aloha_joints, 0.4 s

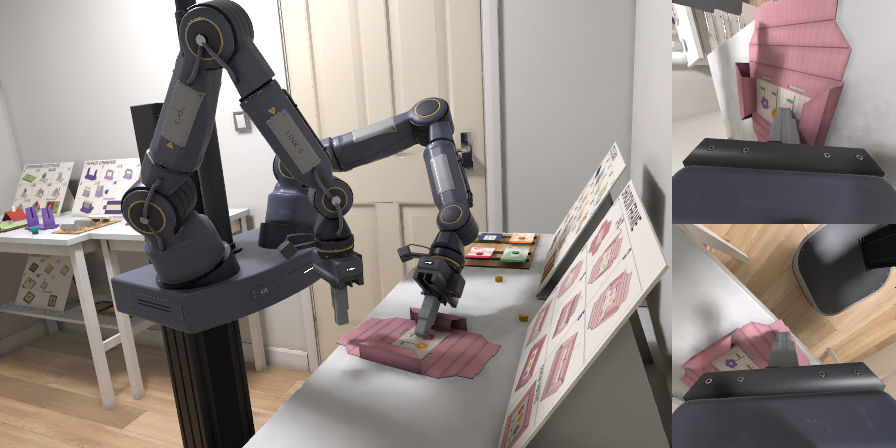R joints -26 43 -6 119 -30 29 -14, 363 -73 845, -1 0 -100, -89 46 1, 0. L joints 22 67 33 93 -9 28 0, 489 -4 815, -1 -72 -69, 1 69 -72, 0. Torso joints 524. Base. Camera 899 -747 1216, -60 77 -22, 80 60 -10
[0.390, 1.169, 0.574, 1.626, -0.148, 0.492, -0.006, 0.00, -0.457, 0.756, -0.109, 2.074, -0.516, 0.513, -0.242, 0.00, 0.524, 0.000, 0.000, 0.000]

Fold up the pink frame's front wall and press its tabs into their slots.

[0.372, 1.184, 0.545, 1.617, -0.161, 0.479, 0.003, 0.00, -0.456, 0.795, -0.068, 2.129, -0.636, 0.460, -0.394, 0.00, 0.523, 0.000, 0.000, 0.000]
